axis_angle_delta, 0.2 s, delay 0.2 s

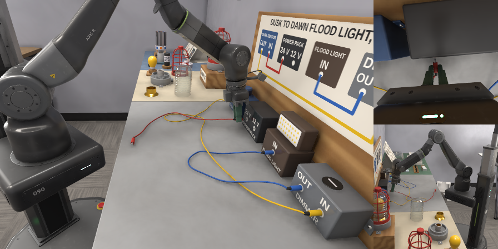R 430 525 828, 14 14 -98, 71 -71 0, 10. Base. Camera 705 -166 1178, -52 71 -48, 79 62 5

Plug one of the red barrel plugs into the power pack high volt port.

position: 1.2 1.3 0.0; rotation: 0.99 0.09 -0.05 0.2; gripper: 0.0
base: 0.0 0.0 0.0
